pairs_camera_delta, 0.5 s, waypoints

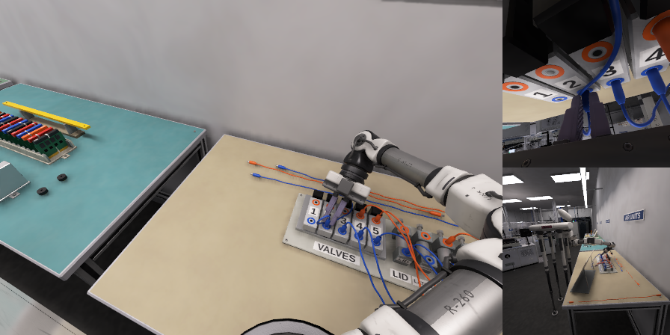R 212 141 612, -45 89 4, 79 42 -45, 10. Base. Camera 592, 0 -73 -69

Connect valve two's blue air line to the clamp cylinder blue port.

position x=+3 y=-7 z=-2 rotation rx=+0.4 ry=+0.3 rz=-0.4 grip=+11 | base forward=+0 left=+0 turn_left=+0.0
